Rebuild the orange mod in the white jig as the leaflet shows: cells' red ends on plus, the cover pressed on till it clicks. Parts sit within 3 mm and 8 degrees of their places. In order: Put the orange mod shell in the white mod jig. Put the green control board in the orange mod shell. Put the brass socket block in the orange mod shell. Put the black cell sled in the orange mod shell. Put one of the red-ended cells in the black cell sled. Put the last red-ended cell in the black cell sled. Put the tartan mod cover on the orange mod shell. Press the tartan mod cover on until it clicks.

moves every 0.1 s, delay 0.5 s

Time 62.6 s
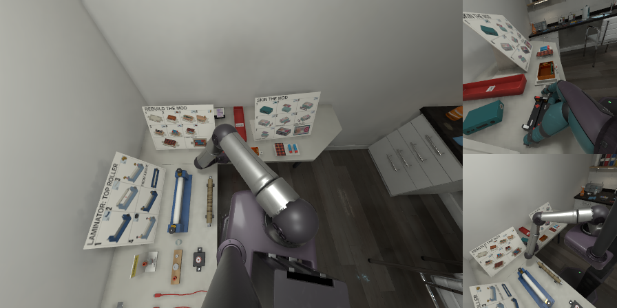C563 R494731376514564575598500481067t515491624i515602625m506544574r490540566l479539559e497622331

Rt500504500i500496500
Rt500504500i500497500
Rt500505500i500496500
Ri500496500
Rt499500500i500501500
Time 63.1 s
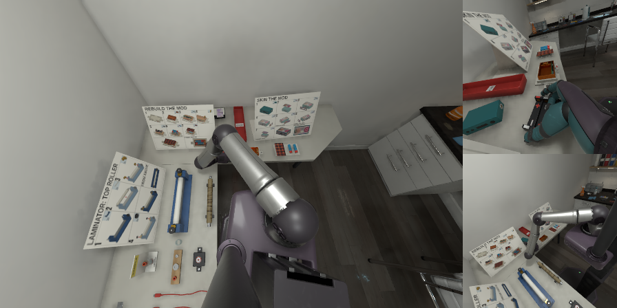C563 R494731376514564575598500481058t515497625i515597626m506544574r490540566l479539559e497622331

Rt500505501i500496501m500500499r500500499l500500499
Rt500509501i500491501m500500497r500500497l500500498
Rt501512501i501488501l501500497
Rt500511500m500500497r500500497
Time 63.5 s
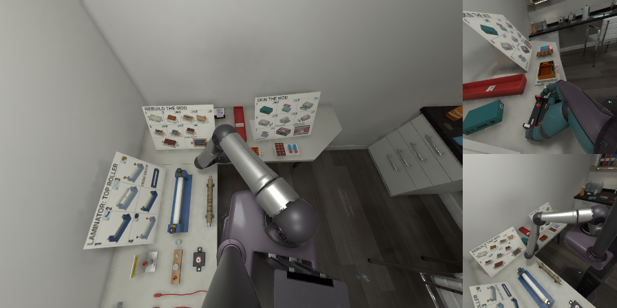C563 R494731376514564575598500481052t515501624i515593625m506544574r490540566l479539559e497622331

Rm500500497r500500497l501501497
R501497499m500500497r500500497
R501495499m500500497r500500497l500500498
R501491499m500500497r500500497l500500498
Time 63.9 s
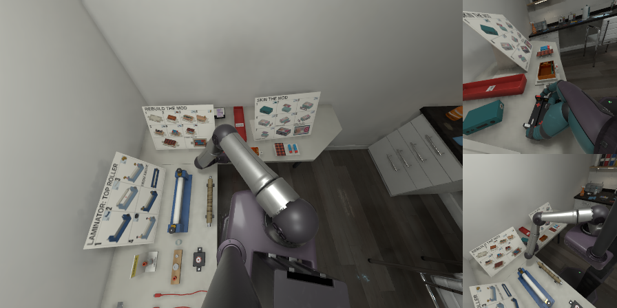C563 R494731376514564575598500481051t515502625i515593626m506544572r490540564l479539558e497622331

R501488499
R501485499m500500497r500501498l500501498
R501484499
R501486499
R501490499t501511501m500501498r499501499l500501499
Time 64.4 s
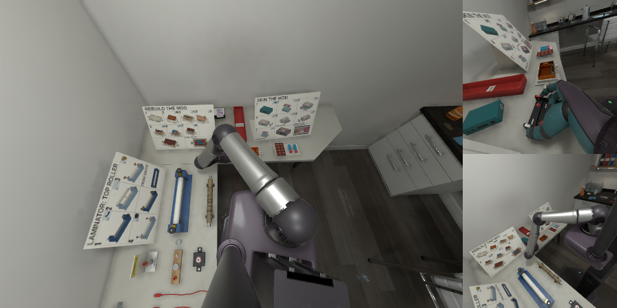C563 R494730376514564575598500481051t515502625i516593626m506544568r490540560l479539554e497621332

hold
R500496499
Ri500490501r500501499l500501500
hold
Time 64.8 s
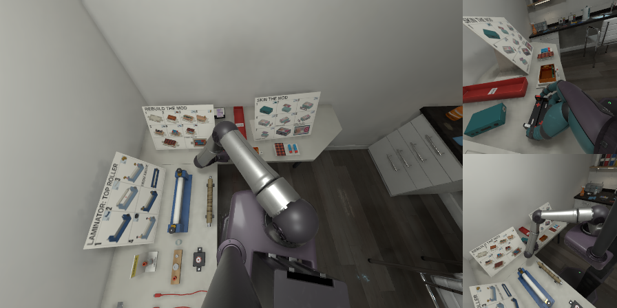C563 R494726376514564575598500481051t515502625i516593626m506544564r490541558l479540552e498616333

hold
R508493498500499500500e501491501
R517488497500498500500e503483503
R532486496500496500500
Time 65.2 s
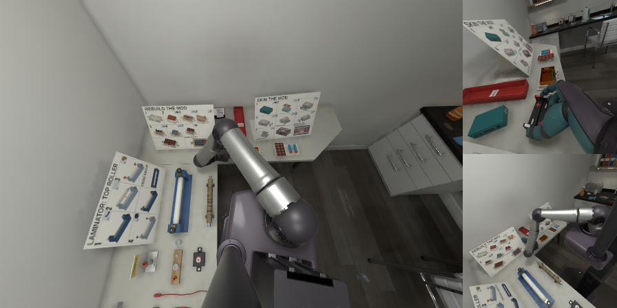C563 R494724376514564575598500481051t515502625i516593626m506545563r490541557l478541551e498615333

R544488496500493500500
R557490496500490500500
R565491496500488501500
R566492494500488501500
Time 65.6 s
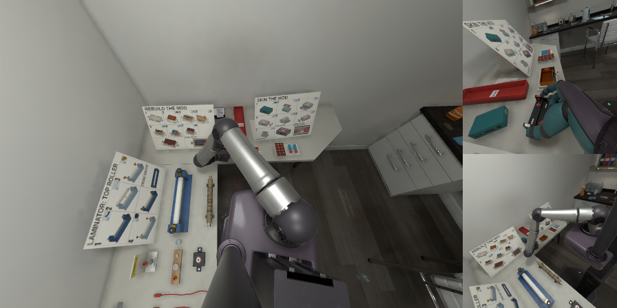C563 R496722376514564575598500482051t515503625i515593626m506545563r490542556l478542551e498613333

R563495493500490501500
R554500493500493500500
R544504495500495500500
R529508497
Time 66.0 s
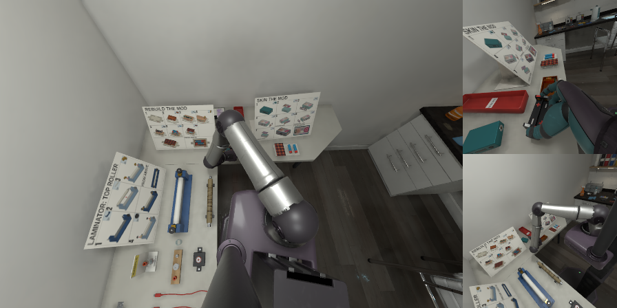C563 R514719375504564577600500494051t515503625i515593626m506545563r490542556l478542551e504605336

R517509498
R507507498
R503504499
R502502499
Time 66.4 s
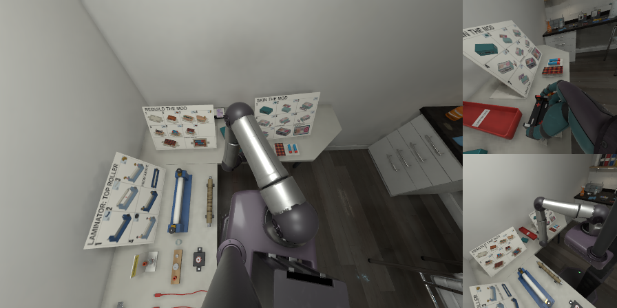C563 R529719374498564577600501502051t515503625i515593626m506545563r490542556l478542551e510602339

hold
hold
hold
hold
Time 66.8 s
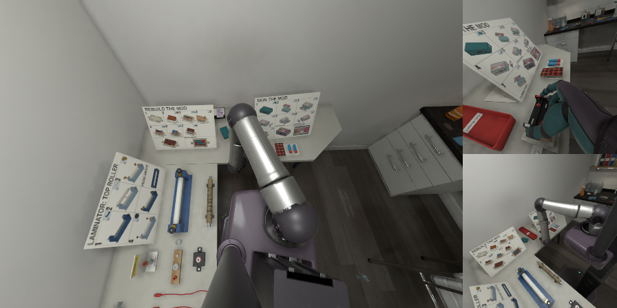C563 R533722373497564577600501503051t515503625i515593626m506545563r490542556l478542551e511604340

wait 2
R501501499
R500502500
R500504500500499501500
R500504500
R501505500
R500504500
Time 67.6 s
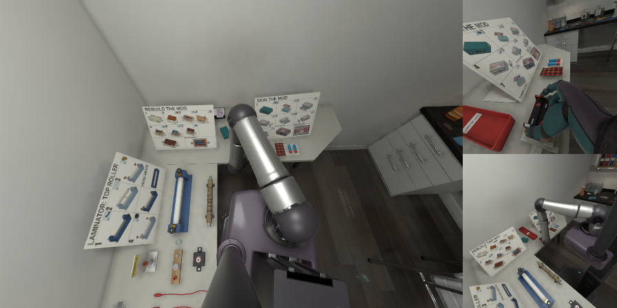C563 R534722373497564577600501503051t515503625i515593626m506545563r490542556l478542551e512605340

R500504500
R499504500
R499504500
hold
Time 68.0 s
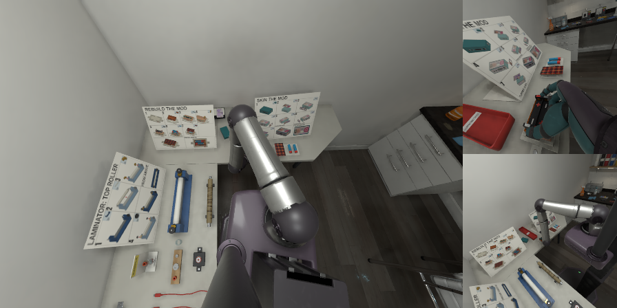C563 R533724374496564577600501504051t515503625i515593626m506545563r490542556l478542551e512606340

hold
hold
hold
Rt501505500i500494500
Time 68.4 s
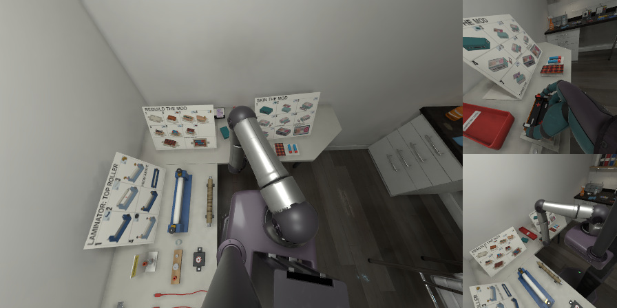C563 R533725374496564577600501504051t515503625i515593626m506545563r490542556l478542551e512607340

R501499499t500499500i500499500
Rt500498500i500502500
Rt500498500i500503500
hold
Rt500498500m500500501r500500501
Rt500497500m500499505r500499502l500500503
Rt500497500i500501500m500500506r500499506l501498505
Rt500497500m500500506r500499504l501497504
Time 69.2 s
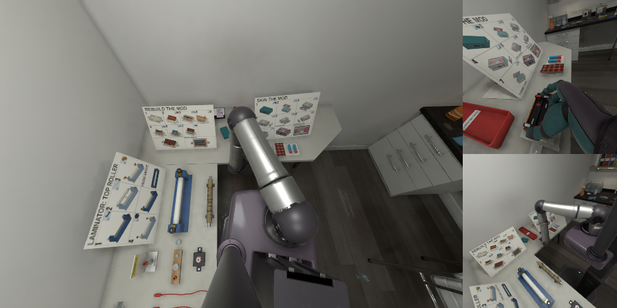C563 R533726374496564576600502504054t515501625i515595626m506545563r490542556l478542551e511608340

R501498499m500500506l501498504
R501497499m500499505r500500502l500499503
R501496499l500500503
Rr500500502
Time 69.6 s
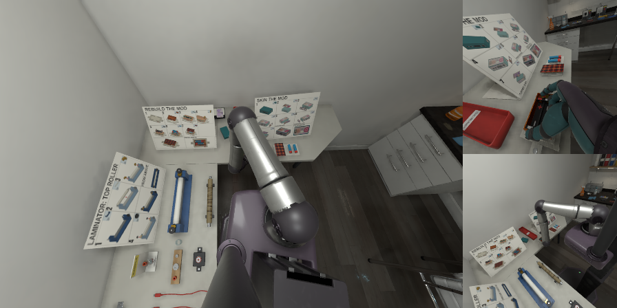C563 R533726374496564577600502504058t515498625i515597625m506544567r490541559l478541554e512608340

R501497499m500500501r500500502
Rr500500502
R501498499r500500502
hold
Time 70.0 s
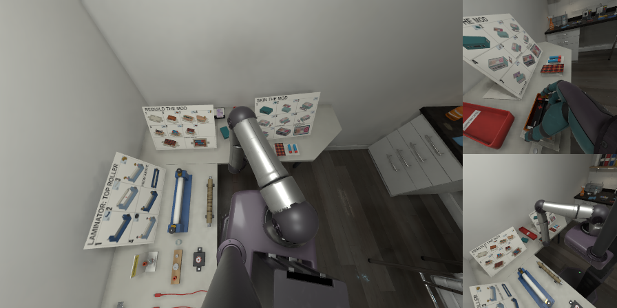C563 R533725374496564577600502504060t515496625i515598625m506544573r490541562l479539558e512607340

hold
hold
hold
R500499499
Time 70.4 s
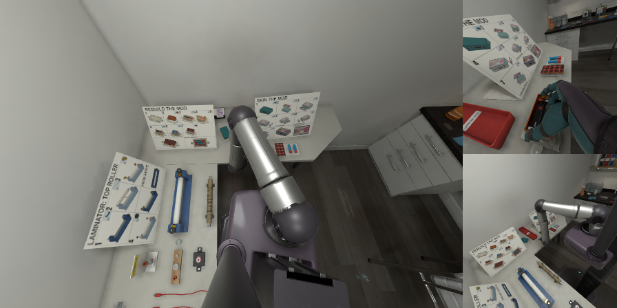C563 R533724374496564577600502504060t515496625i515598625m506543574r490541565l478539559e512607340

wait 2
R507490500501501500500
R515483503502503500500
R531483508504505500500
R546489513506506500500t500504500i500494500
R560495516507506499500t500510500i500488500
R570497517507505499500t500510500i500489500
R575498513t500509500i500489500e532508509
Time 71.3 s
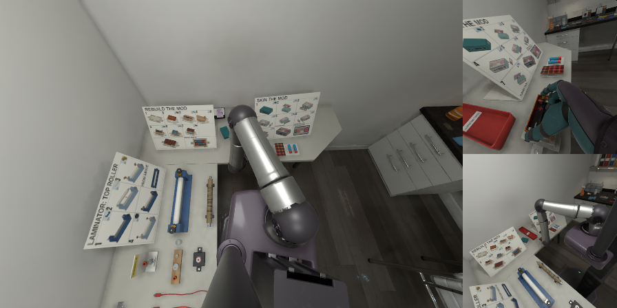C563 R535722375497564577600501503060t515496625i515598625m506543574r490541566l478539559e513605340

R578499508501501499500t500509500i500489500
R579499500494498499500t500509500i500489500
R579499494487497499500t500508500i500488500
R577499488479495500500t500508500i500492500
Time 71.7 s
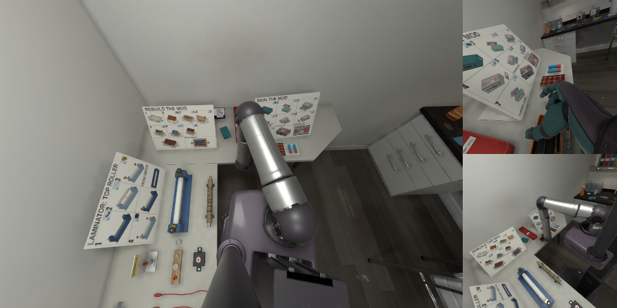C563 R551719380502558581600501497046t515504625i515587626m506543574r490541566l478539559e520605343

R573499485474494500500t500508500i500494500
R564500485474494500500t500510499i500496499e536477498
R553502486476494499500t500503499i500494499
R536505489483496499500t501506498i501490498m500500497r500500498l501500498
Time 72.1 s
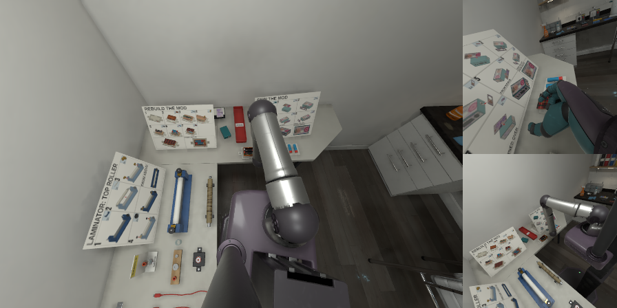C563 R579719381502563577600500498027t515515625i515572626m506543574r490541566l478539559e533604345

R522506493489497499500t500501500i500499500m500501500r500499500l501500500
R511507496494499499500t500505499i500498499m500500499r500500499
R506505498t499499501i499503501m500500502r500500501l500500501
R503502499498500500500t500503500i500497500m500499500r500501500
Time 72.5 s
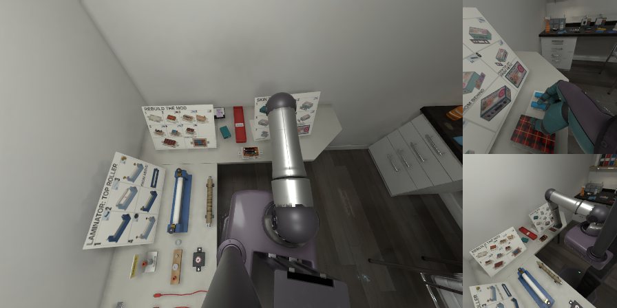C563 R597720377498580559600500504016t515524624i515567625m506543574r490541566l478539559e545596345

Rt500500501i500501500m500500501r500500501
R501500499i500503500
hold
Ri499503501
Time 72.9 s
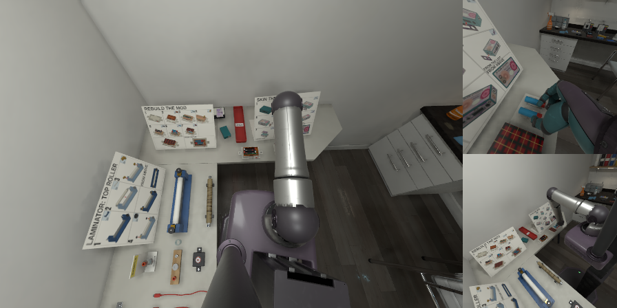C563 R603722375497586551600499507012t515527624i515564625m506543574r490540565l479539559e548597345

hold
hold
hold
R500504501
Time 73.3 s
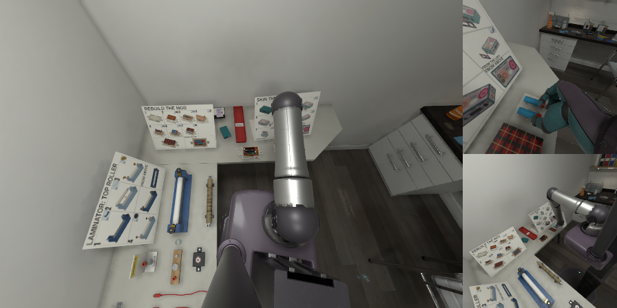C563 R603722375497587550600500507012t515527625i515566625m506544574r490540566l479539559e548597345

R499509504
R499515508
R499518510
R499517509
R499514507
R500510505
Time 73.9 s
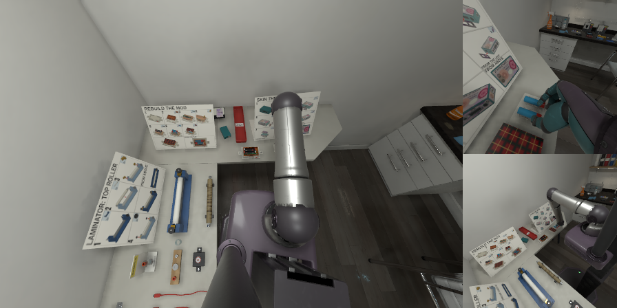C563 R603724376497587550600500507013t515527625i515567626m506544574r490540566l479539559e548598346

R500506503
hold
R500501500
hold
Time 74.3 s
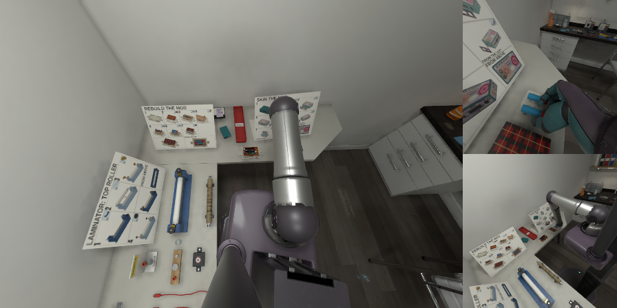C563 R603729379497587550600500507013t515527625i515567626m506544574r490540566l479539559e547604346

Rt500506500i501494500
hold
Rt500506500i500499500
Rt500503499i500496499
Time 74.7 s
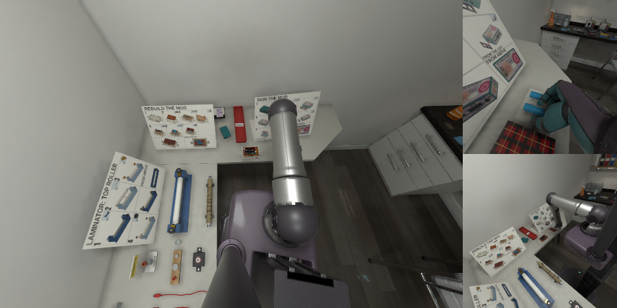C563 R603731380497587550600500507013t515527625i515567626m506544574r490540566l479539559e547605346

Rt500508497i501491497m500500498r500500498l500500499
Rm500500497r500500497l500500498
Rt500508498i501491498m500500497l500500497
Rt500508498i501492498m500500497r500500497
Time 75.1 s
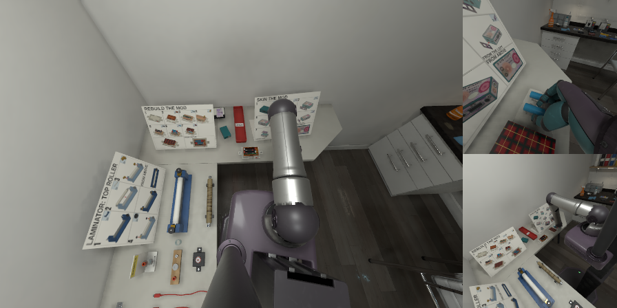C563 R603731380497587550600500507008t515530625i516564626m506544574r490540566l479539559e547605346

Rt501510498i501491498m500500497r500500497l501501498
R500499499t501511497i501490497m500500497r500500497l501501498
R500496499t501512496i502489496m500500497r500500497l501501498
R500492499t501513496i502487496m500500497l500500498
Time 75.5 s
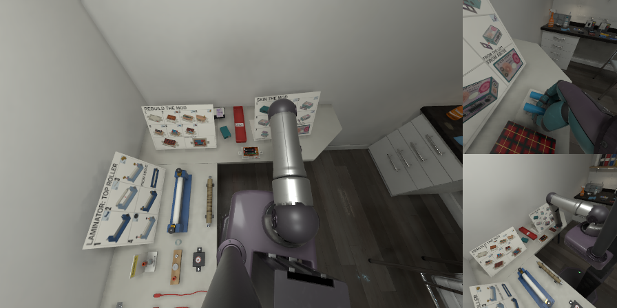C563 R603731380497586550600500507005t515533624i516561625m506544572r490540563l479539557e547605346

R500488499t500509497i501491497m500500497r500501497l500500498
R500485499t500505499i500494499m500500497
R501484499r499502499l500501499
R501486499m500501500
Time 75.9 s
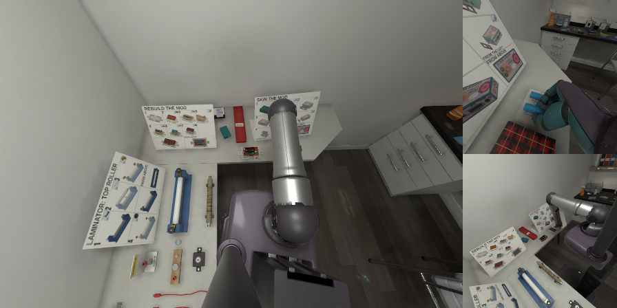C563 R603730380497587550600500507004t515533624i516561625m506544568r490540560l479540554e547605346

R501490498i501494498m500500501r500501501l500500501
R501494499
hold
R500498499
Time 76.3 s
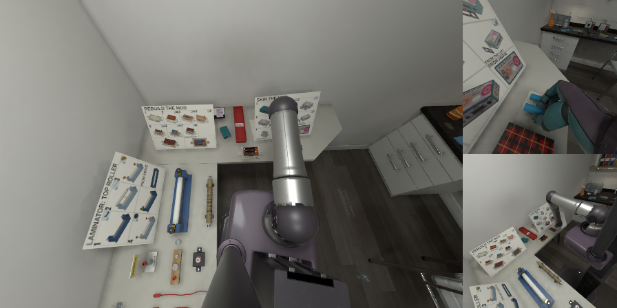C563 R603726380497586550600500507005t515533624i515561626m507544564r490541557l479541552e547601346

hold
hold
hold
R494493501500495500500
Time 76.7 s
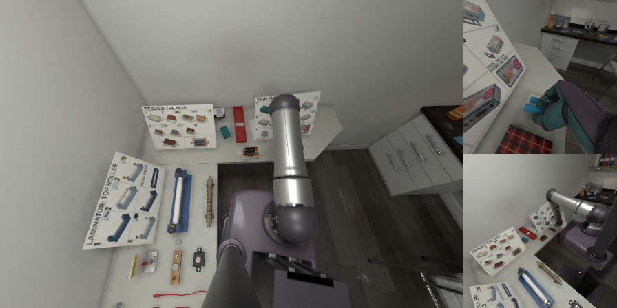C563 R603724380497587550600500507005t515532624i516561625m507544565r490542558l478541553e547599346

R487488503500489499500e499490499
R475486505500480498500t502507498m500500501
R464489507501473497500
R453493507501467496500
R445495506502464496500i501493498
R440496504502462496500t500508498i501492498m500500499l500500499
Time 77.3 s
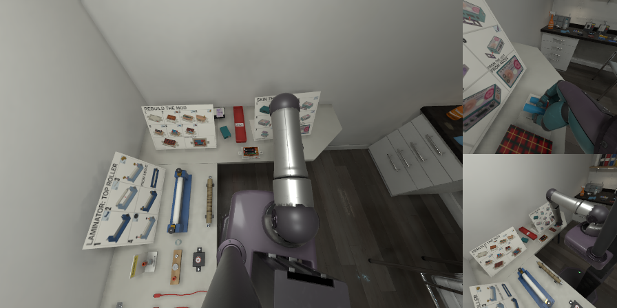C563 R602723380496587550600500509005t515532624i516561625m507544565r490542558l478541553e547597345

R438497502503461496500t500509497i501490497m500501498r499500499l500501499e488504500
R438497499504460496500t501510497i502489497r499501498l500501498e484506501
R438498496504460496500t501512496i502488496m500501498
R439498493504460497500t501513496i502487496
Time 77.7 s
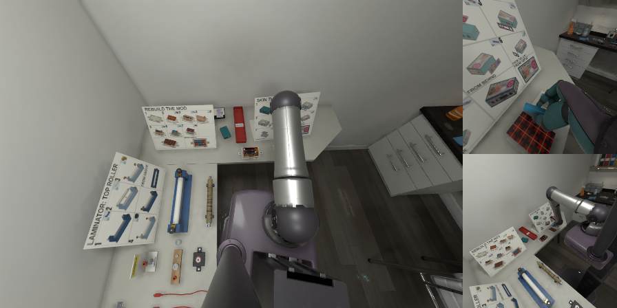C563 R590721382485587547592496538004t516533624i515561626m507544566r490542558l478541553e546595345

R440499491505461497500r500500499
R442498489505462498500
R444499489505463498500e482509500
R449501490504467499500e481512499
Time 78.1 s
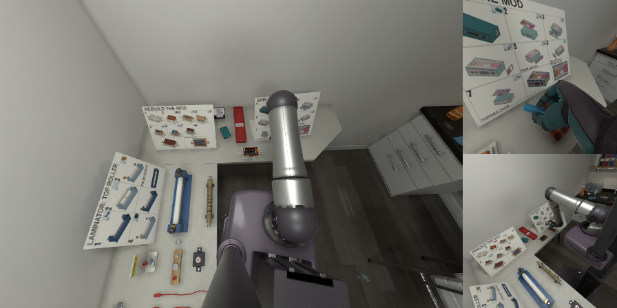C563 R569719383470587540567490573004t516533624i516561626m507545564r490543557l478542552e541596345

R457505491504472499500e481515499
R470508494503481500500
R482509496502488500500t502511497i502489496m500500499
R492508498t501507499i501493498
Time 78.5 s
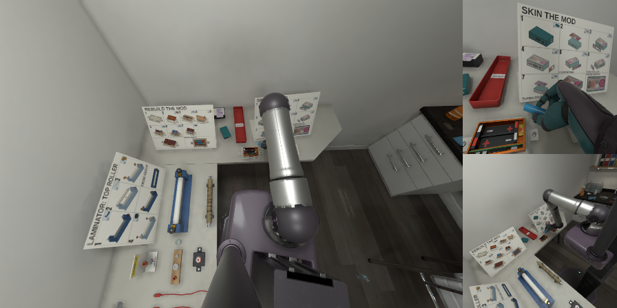C563 R549719380459587528530484594004t515533624i515561626m507545563r490543556l478542551e536599345

R497506498t501505499i501494498m500499501r500500501
R499503499t501506498m500499502l501500501
Ri501495499m500499503r500499502l501499502
hold
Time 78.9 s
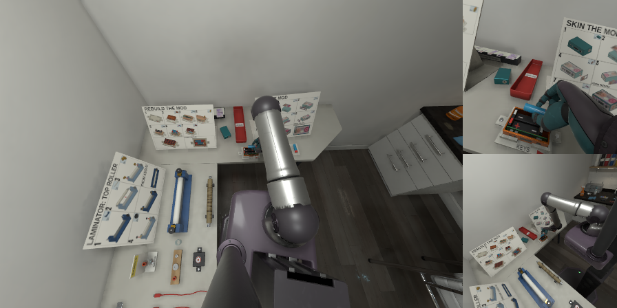C563 R536720377453586519501480598004t515533624i515561626m507545563r490543556l478542551e531602345

hold
hold
hold
hold
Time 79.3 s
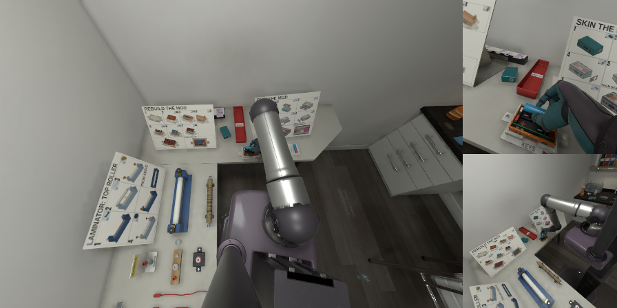C563 R534722377452586517498479598005t516532624i516561625m507544564r490543557l478542552e531604345

R500500499500499500500
R500500499500498500500
R500500500500497500500
R500500500501497500500
R500501500t500505499i501493498
R501503499
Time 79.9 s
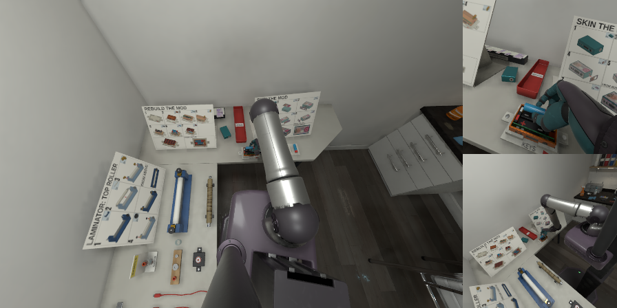C563 R534722377452586517498479598004t516533624i516562626m507544566r490542558l478541553e531604345

R501504499
R501504499
R500504499
hold
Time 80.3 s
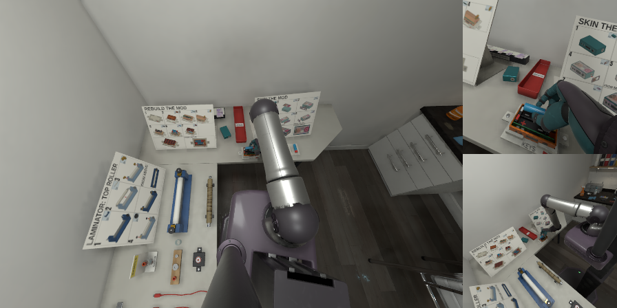C563 R534723377452586516495479598004t516533624i516562626m507544566r490542558l478541553e531605345

R499501499
R498499499
hold
R500500499500500502500
